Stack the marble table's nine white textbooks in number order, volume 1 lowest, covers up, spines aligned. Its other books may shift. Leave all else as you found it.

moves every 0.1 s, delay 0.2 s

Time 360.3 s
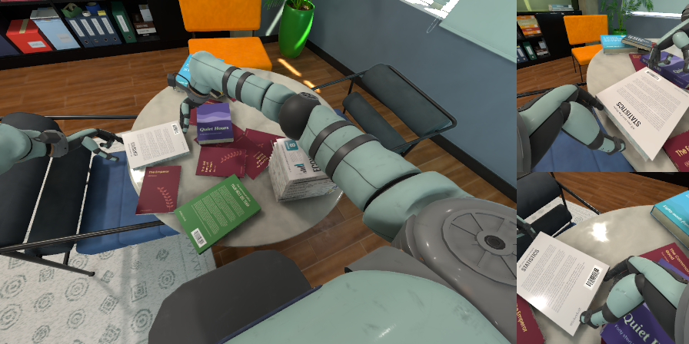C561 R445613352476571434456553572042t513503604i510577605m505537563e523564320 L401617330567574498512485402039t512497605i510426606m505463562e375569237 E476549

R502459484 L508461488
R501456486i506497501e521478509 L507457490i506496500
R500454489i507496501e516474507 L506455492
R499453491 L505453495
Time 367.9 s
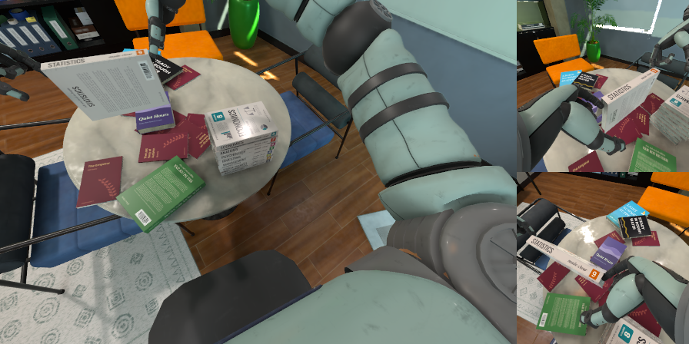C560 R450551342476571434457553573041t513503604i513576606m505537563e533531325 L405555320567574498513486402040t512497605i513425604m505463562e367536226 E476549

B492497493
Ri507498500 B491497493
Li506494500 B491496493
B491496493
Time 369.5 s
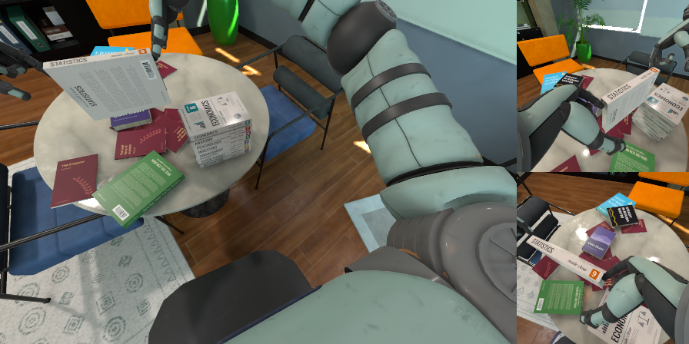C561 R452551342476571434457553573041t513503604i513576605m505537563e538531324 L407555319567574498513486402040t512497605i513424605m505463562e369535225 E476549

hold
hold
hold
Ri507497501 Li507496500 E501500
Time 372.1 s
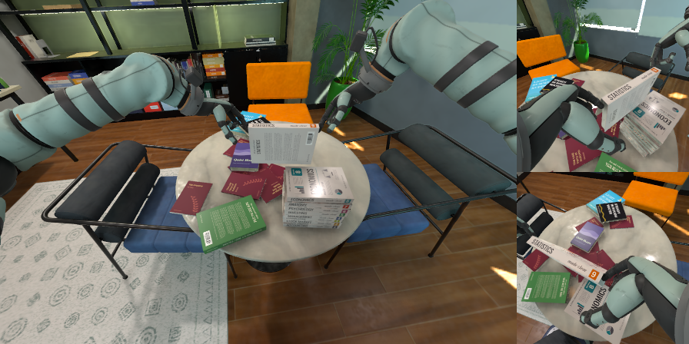C544 R537556341446571455498553585041t513503604i513575606m505537563e594537279 L487559344557574465464485408040t512497605i513424605m505463562e395539293 E507531

R529503495500497502500 L540503492
R517507495i507499501 L528507494
R507510496 L517511495
R500511496500497501500 L507511494
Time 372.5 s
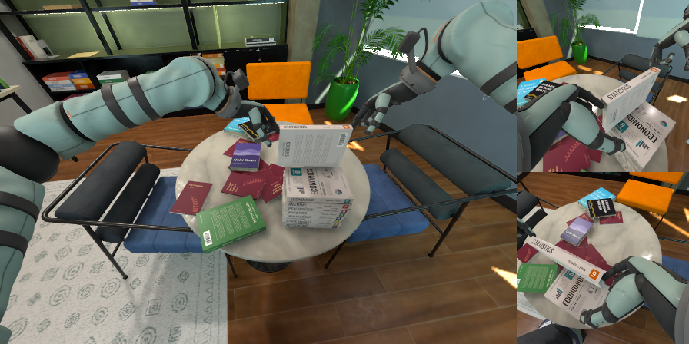C544 R555557340446571454497553585041t513503604i513575605m505537563e602538273 L505560342558574466465485408040t512497605i513424605m505463562e407538299 E507531

R496509494 L502509492
R495506489 L501507488i507496500
R494504484 L502506483
R494504478 L502505477e496498498
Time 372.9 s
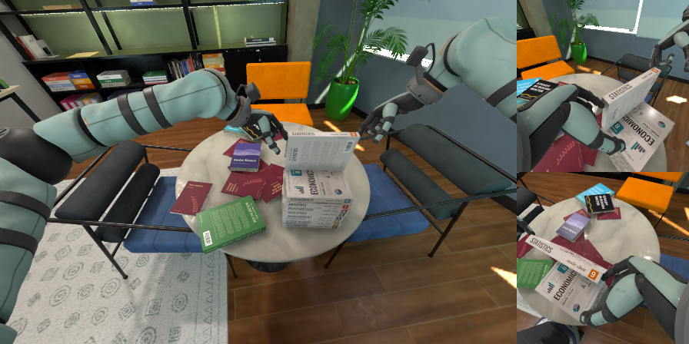C544 R559562339447571453496553585040t513503604i514574605m505537563e604541271 L508565341558574467464486408040t512497605i514424605m505463562e408540300 E507531

R493503473i505504500 L502505472i505495500
R493504469i505504500 L501505469i504495500
R492507467i505503500 L500508466i504495500
R492513470 L500513468i503495500
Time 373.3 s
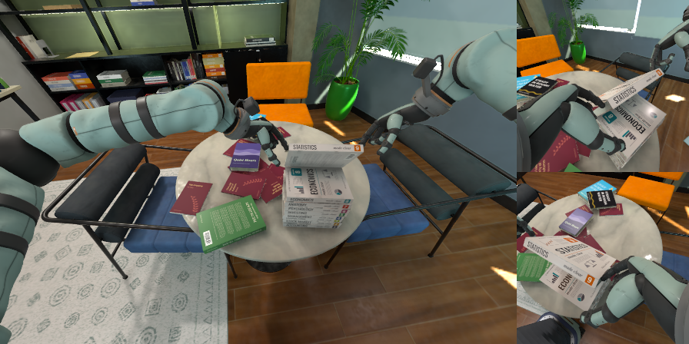C544 R559564330447571454496553585040t513503604i514574605m505537563e611542265 L508567332558574467464486408040t512497605i515425605m505463562e404539298 E507531

R493519475i504500501 L500519474
R494523484 L502524484i503495500
R495525493i504498501 L502526492
R496525500i504497501 L502525499
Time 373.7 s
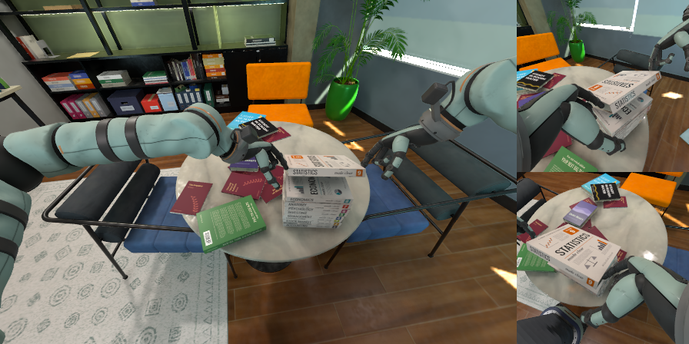C544 R558570318447571454496553585042t513503604i514578605m505537563e618544256 L507574321558574467464486408041t512497605i514424606m505463562e400541297 E507531

R496521503 L502521503
R495516503i504497500 L502516502i504498500
R495511501i504497500 L502511500
R496506500 L501507499
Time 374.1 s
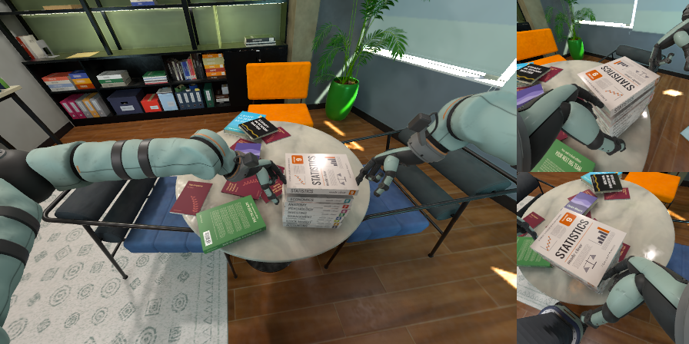C544 R558581318447571453496553585042t513503604i513577606m505537563e619550254 L507585320558574466464486408041t512497605i513422606m505463562e400547297 E507531

R497504499 L500505498i504498500
R498503498 L500504498
Ri503503500 L501503499499501500500i502499499
R497501499i502505500
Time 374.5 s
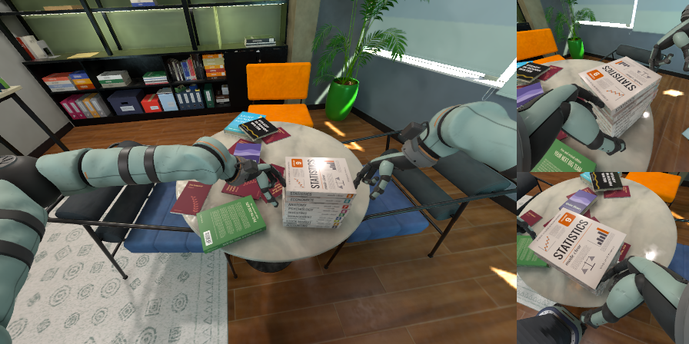C544 R558585319447571453496553585039t513503604i514572605m505537563e619552255 L507588321558574467464487408041t512497605i515423606m505463562e400550297 E507531

Ri502506500 L501502498i500498500
Ri501507500
Ri501508500 Li499499501
R497501498i501509500 Li500499500
R499501498i500509500 L499502498i499499500
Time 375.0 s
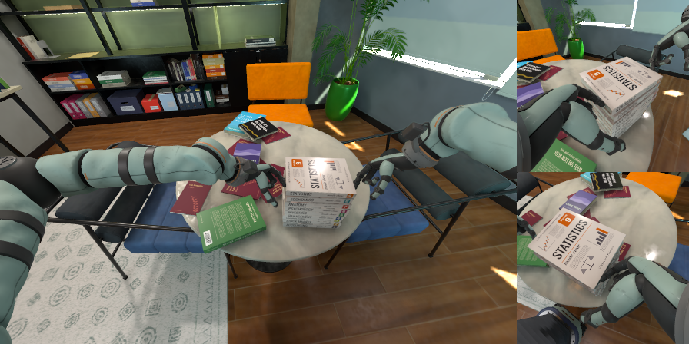C544 R558585319447571453495552585039t513503604i515571605m505537563e619552255 L507588322559574467464487408041t512497605i515423605m505463562e400550297 E507531

R501501498i500510499 L497502499
R503501499i500510499 L495501499i499500500
R503500499i498510499 L495499499i498501500
R502495499 L497494499i498502500
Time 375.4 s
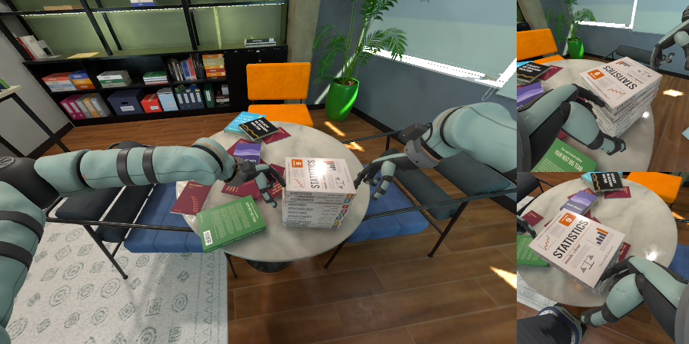C544 R559585319446570453494552585040t513503604i516573606m505537563e619552255 L506589321558574466463487408041t512497605i515423605m505463562e399550297 E507531

R500489498i497498500 L498489499
R499482498i498494500 L497482499
R500476498i499494500 L496476499
R502476498 L495476499
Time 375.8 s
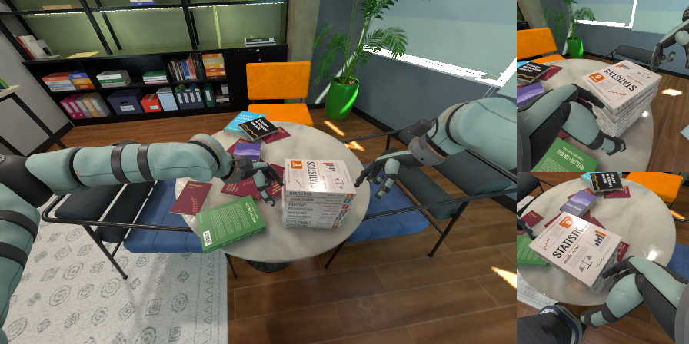C544 R560582318447570453494553585043t513503604i513580605m505537563e619551254 L505586321558574465463486408040t512497605i513424605m505463562e398549296 E507531

R504479499 L494480499
R503487500 L496488500
L498495500
hold
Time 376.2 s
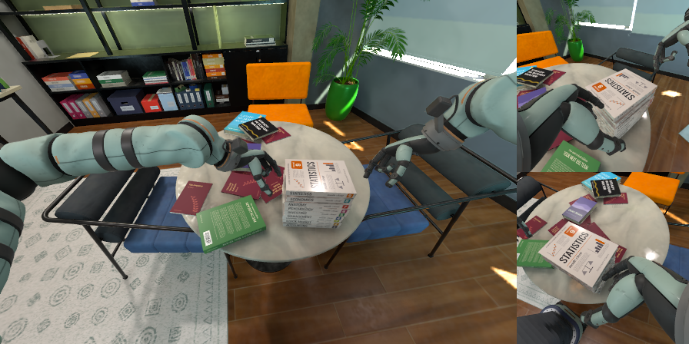C544 R562573318447570453494553585041t513503604i513576605m505537563e619546254 L503577321558574466463486408040t512497605i513424605m505463562e397543295 E507531

L499499499
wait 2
R498498498 L499498498
R498497497 L499497497
R499496497 L499497497
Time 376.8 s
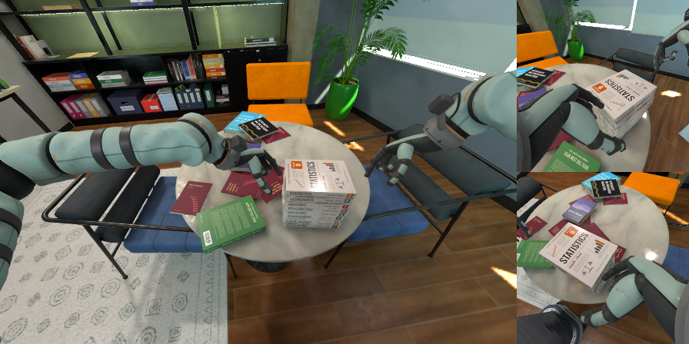C544 R562573318447570452494553585041t513503604i513576605m505537563e619546254 L503576321558574465463486408040t512497605i513424605m505463562e397542295 E507531

R499497498
hold
L498499499
hold
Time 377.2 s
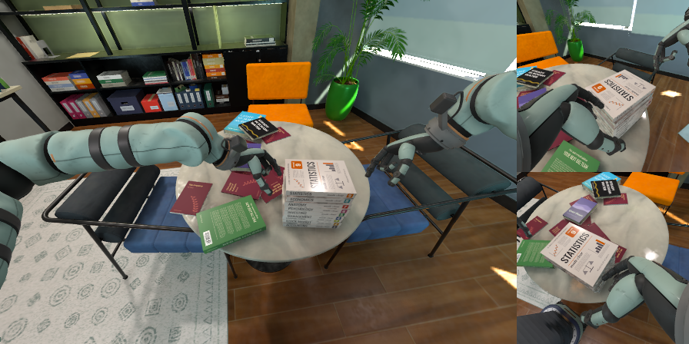C544 R562572318447570453494553585041t513503604i513576605m505537563e619545254 L503576320558574465463486408040t512497605i513424605m505463562e397542295 E507531

R498499502 L500499502
R498499507 L501499508
R498500512500501500500 L502500514500501500500
R497501516 L504501517
R497501516500501500500 L504501517500501500500
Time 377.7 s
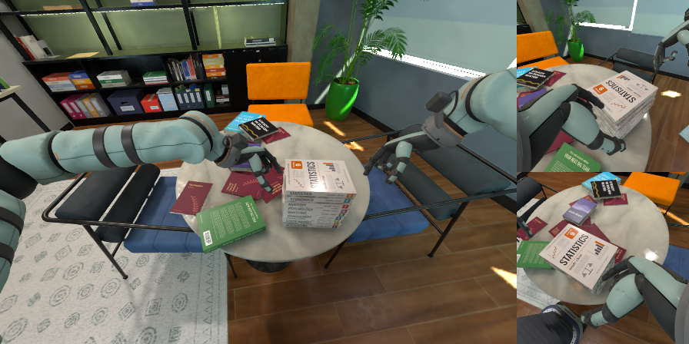C544 R561573320447570453494553585041t513503604i513576605m505537563e618546255 L504576323558574465463486408040t512497605i513424605m505463562e397542295 E507531

R497500513 L503500514
R498499507 L501499509
R498498502
hold
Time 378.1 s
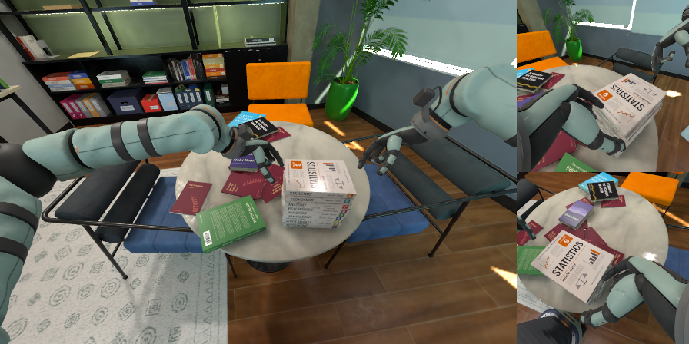C544 R560573327446570453495553584041t513503604i513576605m505537563e614547260 L506577330557574464461486409040t512497605i513424605m505463562e401544297 E507531

hold
R499499499 L499500499
R499504499 L500504499
R498509499 L500509499
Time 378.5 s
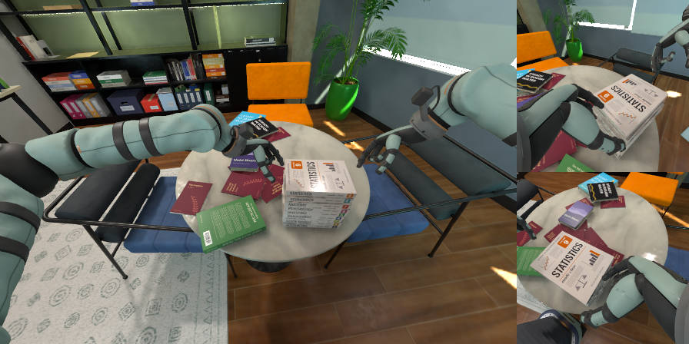C544 R561573327446570453495553585041t513503604i513576605m505537563e614547261 L506577331557574464461486409040t512497605i513424605m505463562e402544298 E507531

R498515499 L499515499
R499518499 L499519499
R499516499 L499516499
R499511499 L499511499e502504501
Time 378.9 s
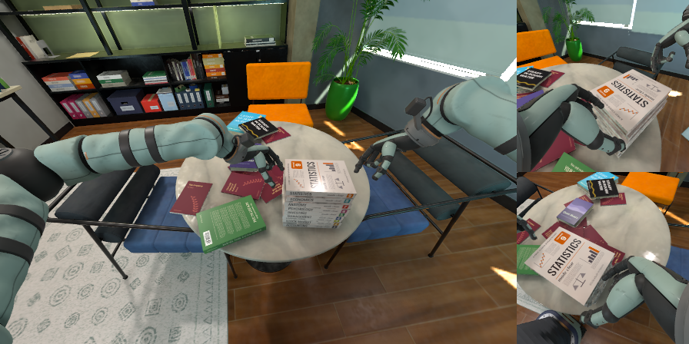C544 R560579327446570453495553585041t513503604i513576605m505537563e614549261 L506583331557574464461486409040t512497605i513424605m505463562e402547298 E507531

R499507499 L499507499
R498504499 L499504499
R495501499 L502502499
R493499500 L505499499
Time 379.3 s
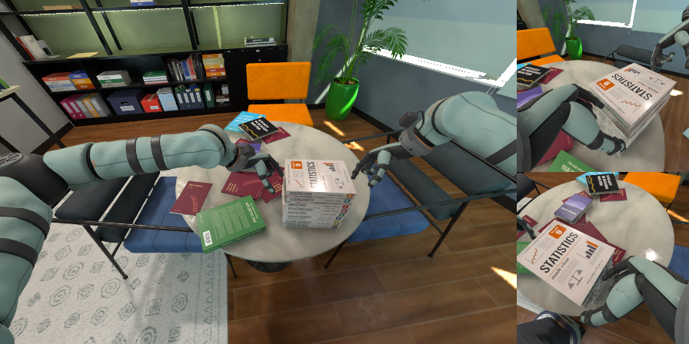C544 R560584327446570453495553585041t513503604i513576605m505537563e615552260 L506588331557574464461486409040t512497605i513424605m505463562e402550298 E507531

R492498500 L506498499
R492498499 L505499498
L504499495
R495498498i504501500 L503499493500500499500i503497500
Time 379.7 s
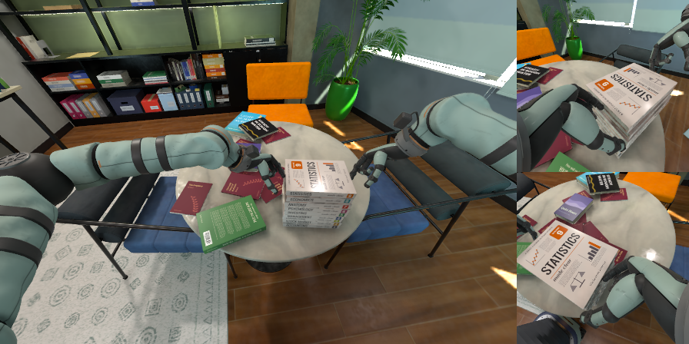C544 R558585328446570453496553585041t513503604i510575605m505537563e614553261 L508588331557574465462486409039t512497605i511427605m505463562e404550299 E507531

R496498497500498501500i504501501 L502499493
R497498496i505501501 L501499494500500499500i504496501
R498499497500498501500i505500501 L500499495i505496501
R498499498i505499501 L499499497
